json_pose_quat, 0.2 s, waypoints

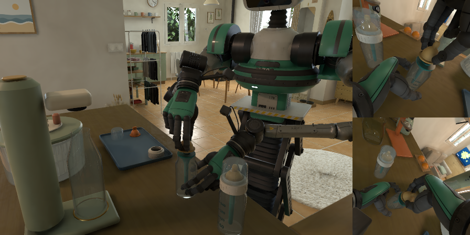R 537 -47 159, 0 0 -100, 96 29 0, 25, tips 15 26 124, 24 66 125, 6 66 125, -10 43 56, -22 42 51. L 528 -37 52, 29 -73 -62, -92 -39 4, 79, tips 15 1 124, 24 -93 126, 6 -94 125, -10 -40 66, -21 -39 59. Base. Camera 1021 283 429, -76 -57 -32, -60 80 -1
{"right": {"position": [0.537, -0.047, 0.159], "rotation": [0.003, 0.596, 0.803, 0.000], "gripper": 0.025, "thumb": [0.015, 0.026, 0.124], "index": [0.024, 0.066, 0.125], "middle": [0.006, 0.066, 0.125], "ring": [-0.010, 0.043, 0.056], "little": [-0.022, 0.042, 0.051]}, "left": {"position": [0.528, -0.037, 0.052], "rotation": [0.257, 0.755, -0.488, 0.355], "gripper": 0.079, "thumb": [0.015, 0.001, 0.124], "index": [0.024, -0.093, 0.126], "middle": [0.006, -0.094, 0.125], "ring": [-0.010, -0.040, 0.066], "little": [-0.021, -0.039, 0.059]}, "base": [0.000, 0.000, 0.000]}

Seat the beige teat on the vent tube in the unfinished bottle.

{"right": {"position": [0.536, -0.047, 0.151], "gripper": 0.010, "thumb": [0.016, 0.036, 0.121], "index": [0.023, 0.061, 0.124], "middle": [0.006, 0.063, 0.123], "ring": [-0.010, 0.044, 0.055]}, "left": {"thumb": [0.015, 0.000, 0.124], "middle": [0.006, -0.093, 0.125]}}
